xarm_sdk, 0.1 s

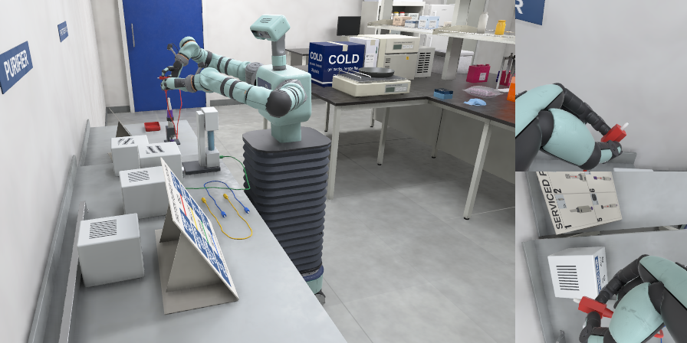R 530 -147 1242, 81 54 -23, -10 -26 -96, 5, tips 15 25 91, 15 46 92, 5 38 53. L 547 148 1261, 31 -84 -44, -95 -24 -21, 3, tips 14 -28 104, 13 -49 105, 6 -38 54. Base. Camera 712 1757 1582, -29 -87 -39, -95 32 1
right.set_servo_cartesian([529.5, -147.4, 1242.4, -103.6, -8.9, -54.3])
right.set_gripper_position(48)
right.move_thumb(14.5, 24.7, 91.5)
right.move_index(15.5, 45.7, 92.5)
right.move_middle(5.4, 38.0, 53.5)
left.set_servo_cartesian([547.1, 147.7, 1260.8, -154.7, -61.0, -98.4])
left.set_gripper_position(30)
left.move_thumb(13.7, -28.0, 104.2)
left.move_index(13.5, -49.3, 105.0)
left.move_middle(5.9, -37.6, 53.6)
base.move(0.0, 0.0, 0.0)

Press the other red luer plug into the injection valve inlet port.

right.set_servo_cartesian([530.9, -143.7, 1228.9, -104.1, -8.7, -53.7])
right.set_gripper_position(0)
right.move_thumb(15.2, 28.8, 89.2)
right.move_index(16.6, 39.3, 89.2)
right.move_middle(5.4, 37.8, 52.8)
left.set_servo_cartesian([550.9, 143.7, 1252.2, -156.1, -60.7, -97.7])
left.set_gripper_position(0)
left.move_thumb(13.7, -34.7, 102.2)
left.move_index(14.5, -43.0, 103.0)
left.move_middle(5.9, -37.6, 53.7)
base.move(0.0, -0.2, 0.0)
